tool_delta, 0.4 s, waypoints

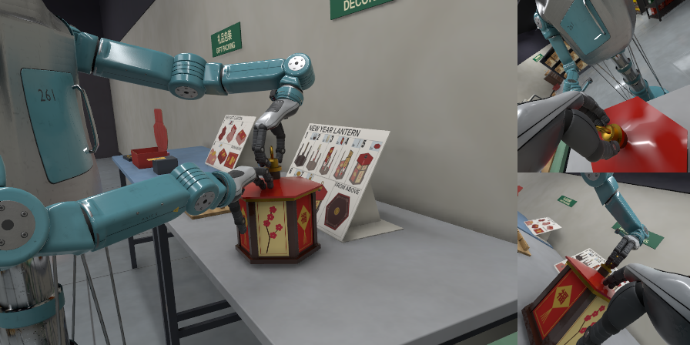R -25 237 855, 31 78 55, 45 -63 64, 96, tips 15 -12 123, 21 102 125, 4 106 125. L 19 157 951, 0 100 0, 67 0 74, 36, tips 15 -21 124, 21 -71 126, 4 -71 125. Base. Camera 385, -1 19 98, 100 7 0

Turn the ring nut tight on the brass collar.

R501496504502502499490t500500500i500490502m500499500 L500500502500500426499t499499500i500500500m500500500 B500500500
